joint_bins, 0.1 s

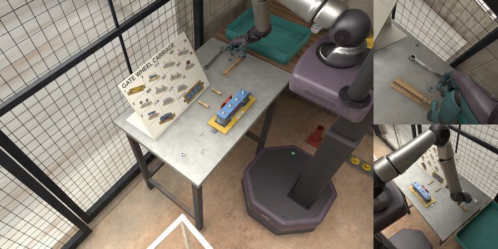R joints 0 77 -26 98 -37 -41 41, 535 -134 855, 0 0 -100, 100 0 0, 16, tips 17 25 106, 17 69 108, 6 44 74, -10 40 66, -21 39 60. Torso joints 887. Base. Camera -75 898 1883, 42 -42 -81, -76 -65 -6

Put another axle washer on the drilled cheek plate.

128 134 129 124 131 128 126 42 128 128 128 128 128 128 128 128 128 128 128 128 128 128 128 128 128 128 128
